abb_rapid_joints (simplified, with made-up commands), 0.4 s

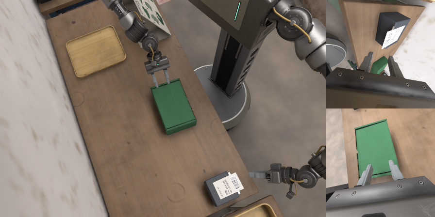R joints 70 35 -116 120 -16 -34 77, 404 -56 140, 25 59 -77, 92 -39 0, 47. L joints 50 80 -114 81 19 38 -10, 399 531 118, 52 -62 -58, 61 -20 76, 44. Torso joints 865. Base. Camera 725 422 1325, -19 -30 -94, -74 66 -6
T_ROB_R: MoveAbsJ [69.6,34.6,-115.9,120.3,-16.1,-33.6,77.2], v10, fine, tool0;
T_ROB_R: g_MoveTo 46.7;
T_ROB_L: MoveAbsJ [50.2,80.4,-114.3,80.9,18.6,37.6,-10.0], v10, fine, tool0;
T_ROB_L: g_MoveTo 43.7;
Set_torso [865.4];
Set_base [0.0,0.0,0.0];

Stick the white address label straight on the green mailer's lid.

T_ROB_R: MoveAbsJ [69.6,34.6,-116.0,120.2,-16.0,-33.6,77.1], v10, fine, tool0;
T_ROB_L: MoveAbsJ [51.4,76.1,-117.5,76.9,22.1,36.8,-6.7], v80, fine, tool0;
Set_base [-0.1,0.0,0.0];
